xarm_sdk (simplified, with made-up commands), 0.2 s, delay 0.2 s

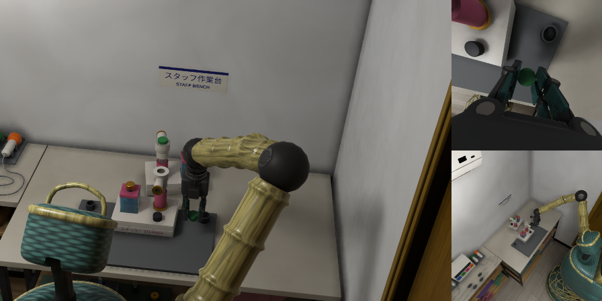R 675 -252 118, 0 0 -100, -7 -100 0, 31. Camera -860 -258 1481, 81 -4 -59, 0 -100 7
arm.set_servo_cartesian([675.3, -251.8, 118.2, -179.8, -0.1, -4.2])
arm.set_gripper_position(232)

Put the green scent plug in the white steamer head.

arm.set_servo_cartesian([694.6, -225.3, 202.0, -179.9, 0.0, -4.2])
arm.set_gripper_position(159)
